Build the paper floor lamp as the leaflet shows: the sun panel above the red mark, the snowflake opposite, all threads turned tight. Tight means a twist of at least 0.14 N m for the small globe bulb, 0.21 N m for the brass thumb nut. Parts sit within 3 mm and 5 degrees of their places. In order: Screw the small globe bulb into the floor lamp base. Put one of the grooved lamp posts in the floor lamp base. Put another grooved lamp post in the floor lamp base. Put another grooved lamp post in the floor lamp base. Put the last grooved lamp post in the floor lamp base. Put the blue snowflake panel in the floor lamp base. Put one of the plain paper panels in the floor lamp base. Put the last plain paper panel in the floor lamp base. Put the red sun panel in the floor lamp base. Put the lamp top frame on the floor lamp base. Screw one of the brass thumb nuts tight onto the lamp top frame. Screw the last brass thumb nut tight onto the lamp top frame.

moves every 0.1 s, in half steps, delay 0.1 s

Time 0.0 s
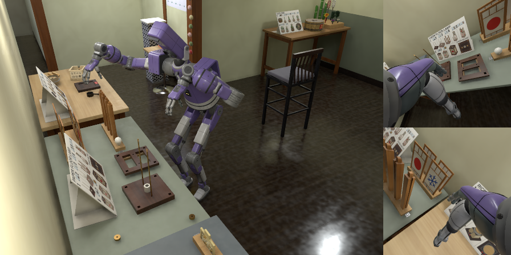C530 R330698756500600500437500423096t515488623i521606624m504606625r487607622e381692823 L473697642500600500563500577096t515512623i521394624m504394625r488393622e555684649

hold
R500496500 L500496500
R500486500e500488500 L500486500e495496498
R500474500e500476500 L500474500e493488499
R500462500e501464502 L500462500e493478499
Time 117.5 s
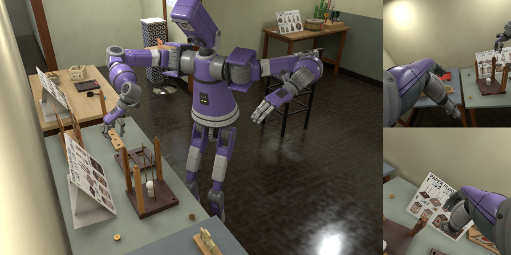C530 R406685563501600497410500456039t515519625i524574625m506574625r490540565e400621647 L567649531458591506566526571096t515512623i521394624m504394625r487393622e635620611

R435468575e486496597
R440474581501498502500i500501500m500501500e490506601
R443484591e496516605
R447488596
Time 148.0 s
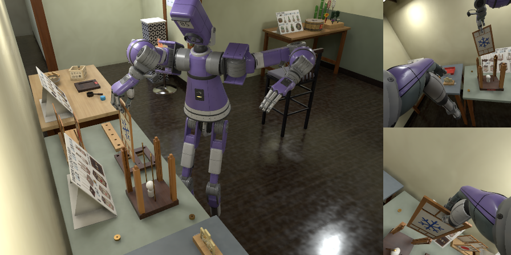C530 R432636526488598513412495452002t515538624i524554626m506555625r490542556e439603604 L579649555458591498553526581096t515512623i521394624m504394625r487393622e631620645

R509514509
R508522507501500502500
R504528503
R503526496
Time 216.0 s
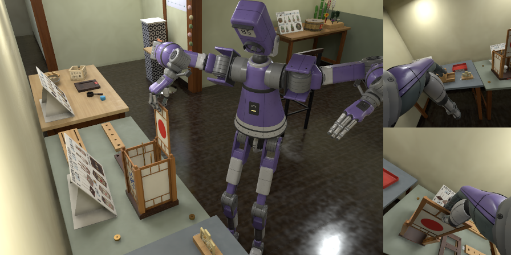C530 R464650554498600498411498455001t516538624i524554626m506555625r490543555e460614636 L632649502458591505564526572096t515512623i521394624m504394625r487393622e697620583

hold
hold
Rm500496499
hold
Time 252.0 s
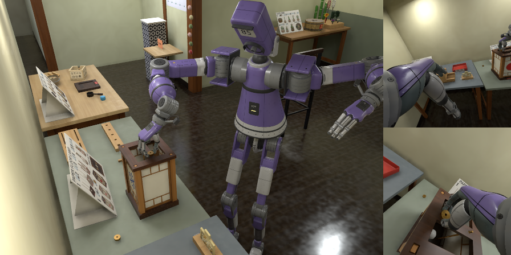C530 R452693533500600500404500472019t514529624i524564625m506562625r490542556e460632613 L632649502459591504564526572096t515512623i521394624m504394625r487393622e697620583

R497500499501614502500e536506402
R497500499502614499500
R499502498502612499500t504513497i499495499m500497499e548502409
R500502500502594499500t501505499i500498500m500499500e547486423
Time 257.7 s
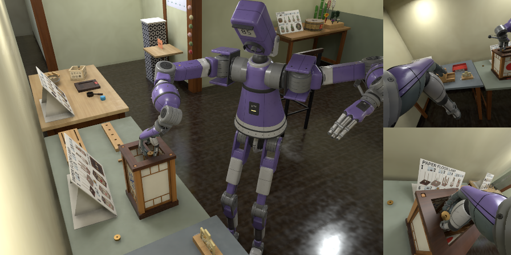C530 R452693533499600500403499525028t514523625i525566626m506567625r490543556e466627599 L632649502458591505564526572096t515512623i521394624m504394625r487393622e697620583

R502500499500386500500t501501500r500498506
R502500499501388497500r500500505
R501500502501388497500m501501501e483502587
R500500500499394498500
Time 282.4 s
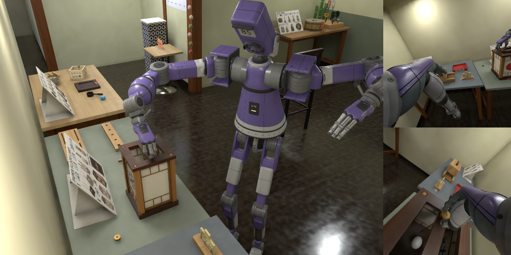C530 R452694532500600500548500412020t515529625i524564625m506564625r490540563e459636622 L632649502458591505564526572096t515512623i521394624m504394625r487393622e697620583

Rr500500497
R500500500500512500500i499493498
R498500501501534502500r500500497
R498500501501552502500t501512497r500501497
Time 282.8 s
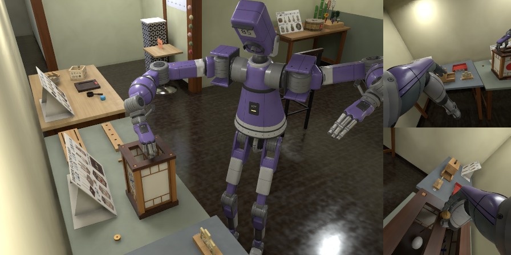C530 R452694532500600500537500407020t515529625i524564625m507564625r490540560e458636624 L632649502458591505564526572096t515512623i521394624m504394625r487393622e697620583

R498500501501566502500
R498500501500572500500t502514496i499493498m499493497r500501498
R498500501499574498500t502515496i499492498m499492497r500501498
R498500501500574500500
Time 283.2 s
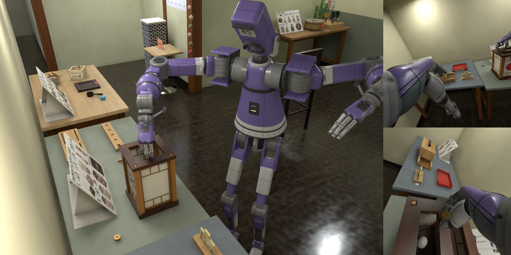C530 R452694532500600501494501400020t515529624i524564625m506564625r490541558e458633629 L632649502458591505564526572096t515512623i521394624m504394625r487393622e697620583

R500500500500574500500r500501499
R500500500500584500500m500494498r500501499
R499500498500596500500
R499500498501606502500e509494433
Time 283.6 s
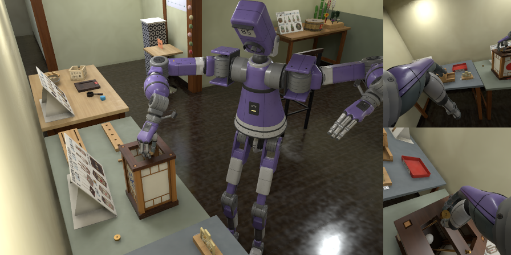C530 R452694533501600501439501421019t514529624i525564626m506563625r490542556e458632627 L632649502458591505564526572096t515512623i521394624m504394625r487393622e697620583

R497500499501606502500
R497500499501594502500
R498500501501574502500t506515496
R498500501500560500500e518498446
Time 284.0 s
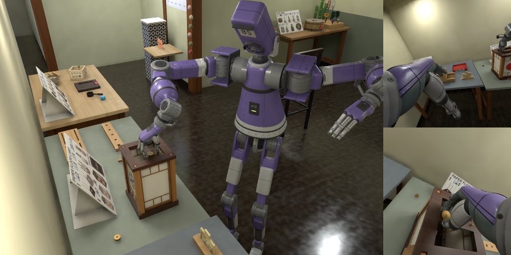C530 R452694532500600500402500481018t511529624i525563625m506562625r490543556e461632612 L632649502458591505564526572096t515512623i521394624m504394625r487393622e697620583

R499500498500556500500
R500500496500554500500t509515496i498493498
R500500496500550500500
R500500496502546499500t512515496
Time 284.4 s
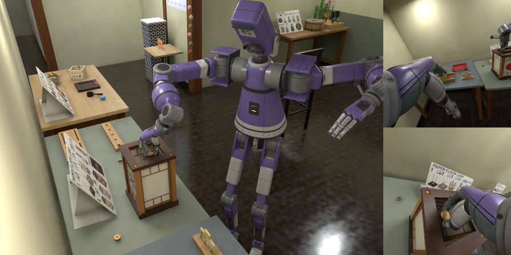C530 R452694533499600500402499521017t509530624i524562625m506561624r490543556e464632602 L632649502458591504564526572096t515512623i521394624m504394625r487393622e697620583

R500500496502542499500
R500500496499528498500t514515496i498492498
R498500496499512498500
hold
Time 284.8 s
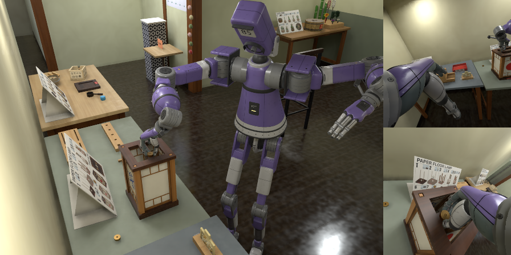C530 R452694533499600500410499544017t509530624i524563626m506561624r490543556e468634595 L632649502458591504564526572096t515512623i521394624m504394625r487393622e697620583

hold
Rt513515496i497491497m500497499
hold
hold
R498500496499502498500t509511498i499493498m500498499
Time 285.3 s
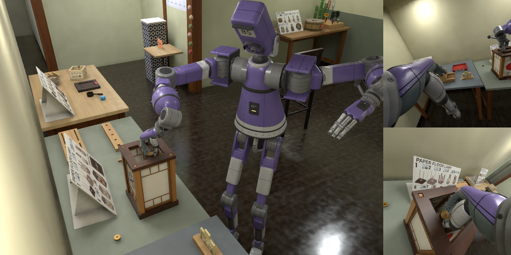C530 R452694533499600501410499544017t509530624i523563626m506560624r490543556e468634595 L632649502458591504564526572096t515512623i521394624m504394625r487393622e697620583

Rt503503500i500498500m500499500
Rt500499500i500501500m500501500
R497500495499498498500t501499500i500502500m500502500
R498500492499478498500t501499500i500503500m500503500e493490513
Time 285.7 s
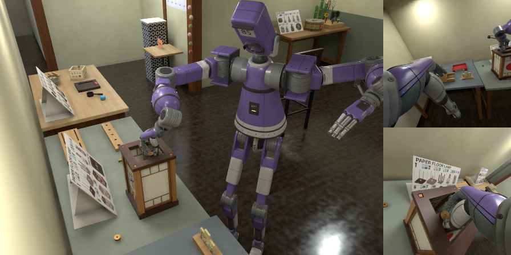C530 R452694533499600500411499545018t508528624i524563626m506561625r490543556e468634595 L632649502458591504564526572096t515512623i521394624m504394625r487393622e697620583

R499502494499454498500t502499500i500503500m500503500e485486532
R498502496499426498500t503496500i500506500m500506500r500499502
R499500498499408498500t507503500i500495499m501501500r500498510
R501502502499416498500t506503500m501501500
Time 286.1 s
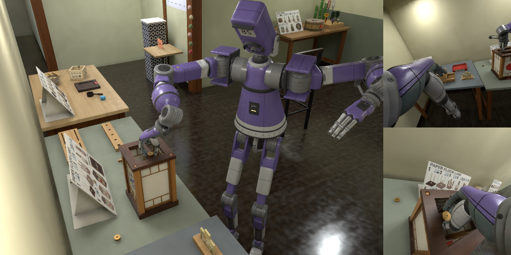C530 R452694532500600500400500505028t510524624i524568626m506567625r490542557e463632606 L632649502458591505564526572096t515512623i521394624m504394625r487393622e697620583

R501500502499438498500t504503500i500494500m500501501e480492555
R500500500499468498500i500495500
Ri500495500
R500500500500498500500i500498500m500499500
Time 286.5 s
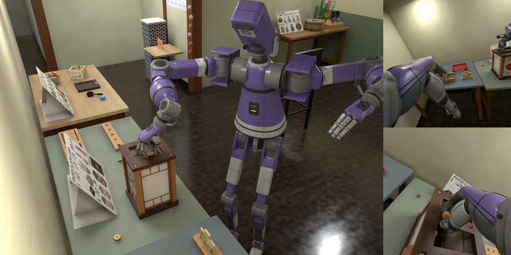C530 R452694532500600500405500468024t515526625i524562626m506567626r490541566e460631613 L632649502458591505564526572096t515512623i521394624m504394625r487393622e697620583

Rt500508499i499498499m500496499
Rt501514497i499496498m500494498r500500497
Rt501518495i498493497m500493497
Ri498492497m500494498r500500497
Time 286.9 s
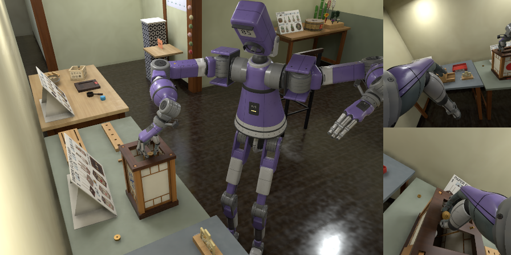C530 R452694532500600500405500468020t515527625i524561626m506564625r490541565e460631613 L632649502458591504564526572096t515512623i521394624m504394625r487393622e697620583

Rt501517495i498491497r500500497
R496500502500502500500m500495498
R496498502500514500500r500500497
R496498504500526500500r500501497
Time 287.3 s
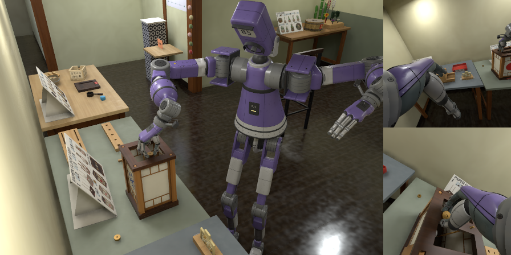C530 R452694532500600500404500471019t515528624i524560625m506564624r490541560e461631612 L632649502458591505564526572096t515512623i521394624m504394625r487393622e697620583

R496500504500536500500
R496500504500542500500r500501497
R497500504500542500500
R497500504500540500500t506516495i498493497r500501498
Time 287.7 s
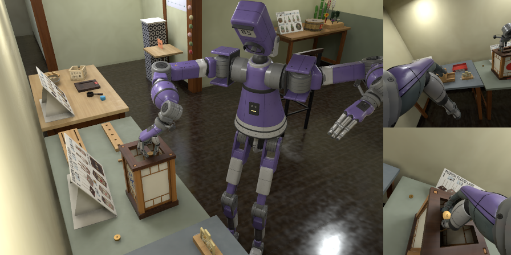C530 R452694532500600499400500495019t511528624i524560625m506565625r490542557e462632608 L632649502458591505564526572096t515512623i521394624m504394625r487393622e697620583

R497500504503536501500
R498500505503534501500t510516496i498493498m499493498r500501499e514498471
R498500505500534500500
R498500505500532500500
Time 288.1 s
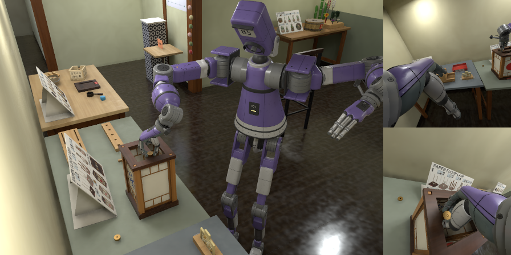C530 R452694532500600499403500523018t510529624i524560625m506565625r490543556e465632600 L632649502458591504564526572096t515512623i521394624m504394625r487393622e697620583

R498500505502528499500
R498500505502526499500t511516495m500492497
R498500505500524500500
R500500504500520500500
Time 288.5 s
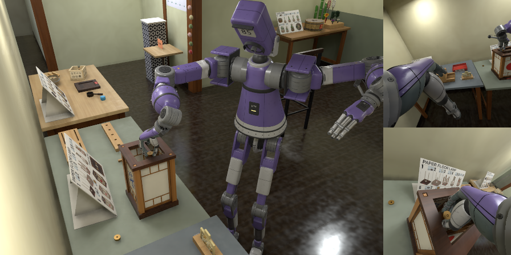C530 R452694532500600499407501538018t513529624i524559625m505565625r490543556e467633597 L632649502458591505564526572096t515512623i521394624m504394625r487393622e697620583

R501502506502514499500t503515496i498492497m500490496
Rt499514496
R501500506
hold
